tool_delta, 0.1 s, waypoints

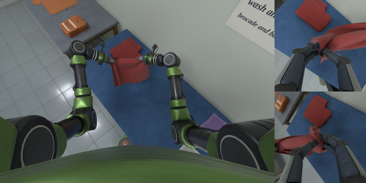R 47 693 524, -26 81 53, 94 33 -4, 0, tips 0 -9 144, 12 6 147, -12 7 146. L -176 694 522, 25 87 43, 94 -11 -32, 0, tips 0 8 144, 12 -6 146, -12 -7 147. Base. Head 0 66. Camera 1821, 0 92 40, 100 0 0

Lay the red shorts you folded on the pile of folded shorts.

R500500500500500499500t500526485i500477487m500480489 L500501499502500499500t500474484i500521488m500524487 B500500500 E499500
